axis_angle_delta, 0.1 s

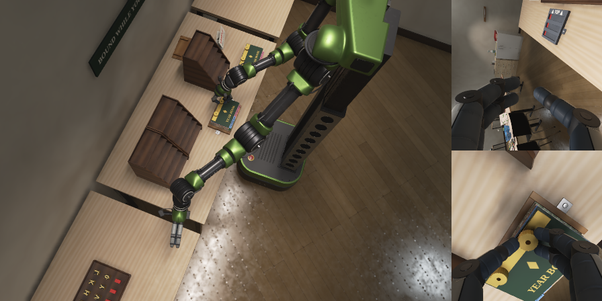R 424 135 87, 1 0 -100, -80 -60 -1, 18, tips 0 -18 145, 12 18 147, -12 16 146. L 359 924 300, -19 91 -37, 13 -35 -93, 18, tips 0 18 146, 12 -17 147, -12 -17 147. Base. Camera 225 1012 1723, 5 -35 -94, -94 -33 7

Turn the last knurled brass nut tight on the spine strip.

right position: 0.0 0.0 0.0; rotation: 0.65 0.47 -0.60 0.1; gripper: 0.2; thumb: 0.0 0.9 -0.3; index: 0.0 -1.0 -0.3; middle: 0.0 -0.8 -0.2
left position: 0.0 0.0 0.0; gripper: 1.8; thumb: 0.0 0.0 0.0; index: 0.0 0.0 0.0; middle: 0.0 0.0 0.0
base: 0.0 0.0 0.0
